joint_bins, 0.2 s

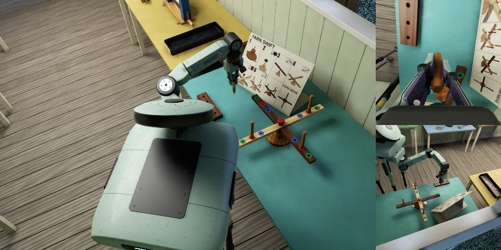R joints -36 112 77 86 68 104 78, 738 -96 202, 0 0 -100, 73 -69 0, 12. Torso joints 589. Base. Camera -476 -281 1317, 61 24 -75, 22 -97 -14

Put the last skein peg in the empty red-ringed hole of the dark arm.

145 131 130 128 125 126 110 0 128 128 128 128
